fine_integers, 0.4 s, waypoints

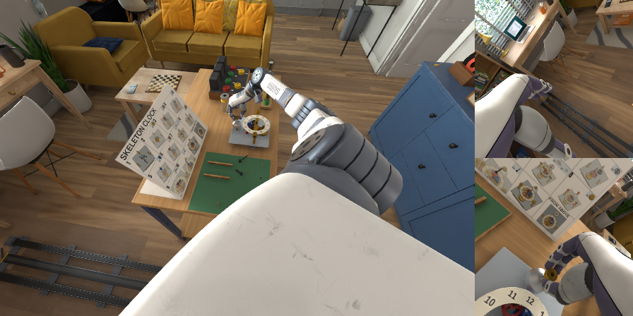R 517 -587 118, 0 0 -100, 80 60 0, 13, tips 15 32 124, 23 61 125, 6 61 125, -10 43 56, -22 42 51. L 540 151 493, 0 0 -100, -100 0 0, 96, tips 15 12 123, 21 -106 124, 4 -106 125, -13 -107 122, -28 -104 102. Base. Head -52 55. Camera 95 -57 737, 36 -45 -82, -78 -62 0
51723,-58733,11793,-14113,-28010,-44,1338,1505,3230,12421,2348,6063,12518,579,6073,12531,-1050,4294,5570,-2199,4214,5092,53953,15076,49256,22217,-22209,-4,9600,1509,1199,12309,2108,-10565,12424,400,-10619,12530,-1253,-10689,12154,-2813,-10437,10222,0,0,0,-9009,9590

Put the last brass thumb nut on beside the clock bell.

51735,-58745,11333,-14147,-28037,-44,58,1624,4328,12120,2249,5478,12328,644,5636,12353,-1074,4329,5552,-2154,4210,5085,53929,15074,49286,22216,-22206,-2,9600,1509,1199,12309,2108,-10565,12424,400,-10618,12530,-1253,-10689,12154,-2813,-10437,10222,-1,0,0,-9007,9590
